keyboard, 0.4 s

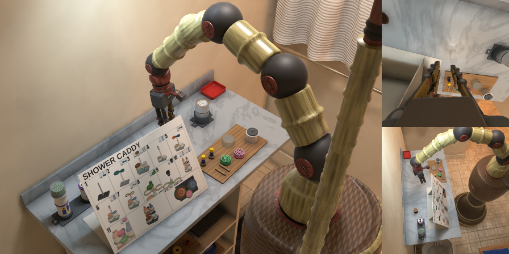R -74 1223 1323, 12 99 -8, 50 1 87, 30. Base. Camera 1370, 0 68 74, 100 -1 0

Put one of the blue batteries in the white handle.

> d78 f17 w5 i2 e13 j3
